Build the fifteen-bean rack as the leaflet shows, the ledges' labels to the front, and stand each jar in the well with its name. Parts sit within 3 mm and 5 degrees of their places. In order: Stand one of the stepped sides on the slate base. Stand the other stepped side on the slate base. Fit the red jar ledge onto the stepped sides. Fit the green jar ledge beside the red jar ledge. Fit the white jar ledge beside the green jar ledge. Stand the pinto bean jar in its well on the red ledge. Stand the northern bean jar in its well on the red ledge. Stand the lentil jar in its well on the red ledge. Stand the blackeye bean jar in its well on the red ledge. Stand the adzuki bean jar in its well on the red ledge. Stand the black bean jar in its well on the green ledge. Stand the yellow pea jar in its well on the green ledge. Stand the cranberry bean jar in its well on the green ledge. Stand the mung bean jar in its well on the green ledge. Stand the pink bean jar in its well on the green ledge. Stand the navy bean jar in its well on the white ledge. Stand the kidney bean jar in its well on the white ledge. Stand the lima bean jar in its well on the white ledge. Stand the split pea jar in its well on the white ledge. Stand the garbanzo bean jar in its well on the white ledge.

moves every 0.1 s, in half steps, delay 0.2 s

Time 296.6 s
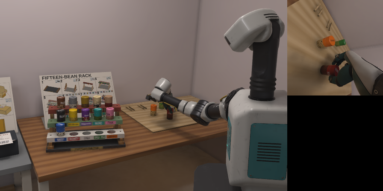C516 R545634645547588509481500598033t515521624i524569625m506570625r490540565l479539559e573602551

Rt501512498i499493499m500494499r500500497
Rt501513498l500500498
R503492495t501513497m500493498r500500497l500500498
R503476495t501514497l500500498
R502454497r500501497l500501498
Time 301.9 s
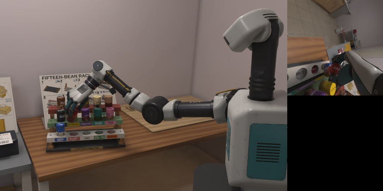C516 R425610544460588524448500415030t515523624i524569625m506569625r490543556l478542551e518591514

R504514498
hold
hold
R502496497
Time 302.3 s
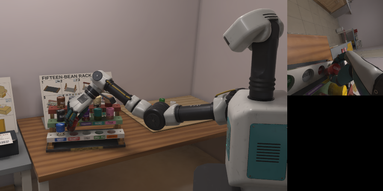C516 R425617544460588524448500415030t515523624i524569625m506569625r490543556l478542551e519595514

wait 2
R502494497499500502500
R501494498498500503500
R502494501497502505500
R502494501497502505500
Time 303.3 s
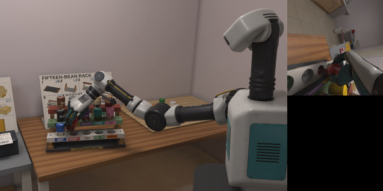C516 R425616545456587522447495415030t515523624i524569625m506569625r490543556l478542551e521596516

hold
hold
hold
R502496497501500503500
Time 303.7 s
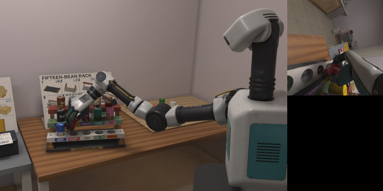C516 R425616545455587520447492415030t515523624i524569625m506569625r490543556l478542551e521597516

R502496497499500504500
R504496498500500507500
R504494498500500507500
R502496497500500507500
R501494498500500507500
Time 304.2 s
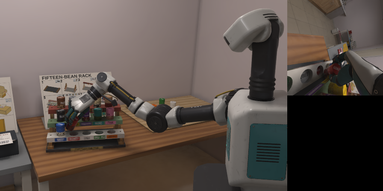C516 R425616545452585520448490415030t515523624i524569625m506569625r490543556l478542551e523599517

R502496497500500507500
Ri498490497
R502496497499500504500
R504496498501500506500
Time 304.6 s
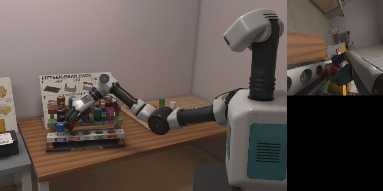C516 R425616545448583520448488415030t515523624i524569625m506569625r490543556l478542551e525601518

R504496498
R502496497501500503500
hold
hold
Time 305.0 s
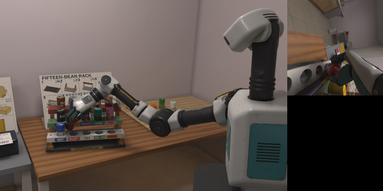C516 R425616545446581520449487415030t515523624i524568625m506569625r490543556l478542551e526603518

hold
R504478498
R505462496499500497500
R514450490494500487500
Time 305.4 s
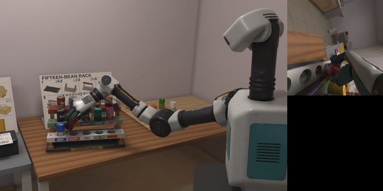C516 R425615545445581520449486415030t515523624i524568625m506569625r490543556l478542551e526603518

R524456482489500476500
R530464479486500471500
R532476478485500468500
R532484478485502468500
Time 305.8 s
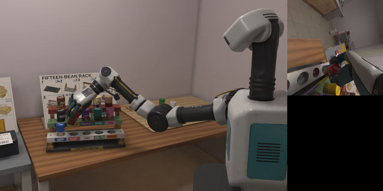C516 R429607542457589515447488416030t515523624i524568625m506569625r490543556l478542551e522596518

R532488478485502468500
R532492478483500467500
R530492479485500468500
R525494483489500473500
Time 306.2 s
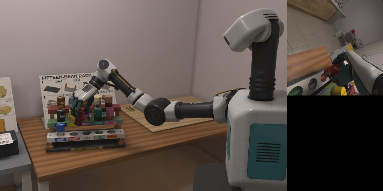C516 R436606538478597505444491418030t515523624i524568625m506569625r490543556l478542551e519589517

R519496486492500483500
R511496491497500491500
hold
hold
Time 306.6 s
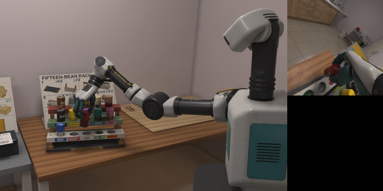C516 R440606536492600499443494418030t515523624i524568625m506569625r490543556l478542551e518584517

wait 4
R502498497
hold
R502496497
hold
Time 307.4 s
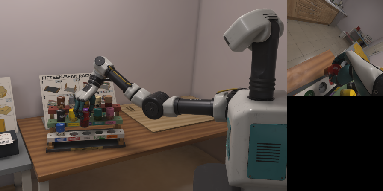C516 R440606536492600499443494418030t515523624i524568625m506569625r490543556l478542551e517584516

hold
B503499500
B511496500
B521491500
B528488500
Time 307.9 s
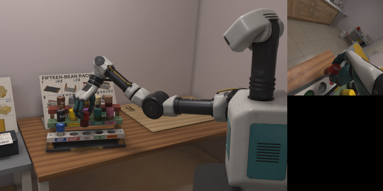C516 R439605536492600499443494418030t515523624i524568625m506569625r490543556l478542551e515583518

B531487501
B528489501
B520492500
B509496500
